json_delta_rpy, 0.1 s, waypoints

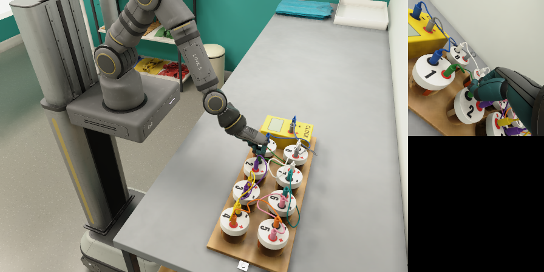R 535 -46 90, 14 0 -99, 99 0 14, 0, tips 29 55 86, 18 35 54, 4 34 53. Base. Camera 659 -735 730, -30 71 -63, 92 38 -1

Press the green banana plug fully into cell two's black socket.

{"arm": {"position": {"x": -2.4, "y": 2.9, "z": -20.9}, "rotation": {"roll": -0.2, "pitch": 0.1, "yaw": 0.4}, "thumb": {"thumb_x": 0.1, "thumb_y": 0.6, "thumb_z": -0.3}, "index": {"index_x": -1.0, "index_y": 0.0, "index_z": -0.3}, "middle": {"middle_x": 0.4, "middle_y": -0.8, "middle_z": 0.8}}}
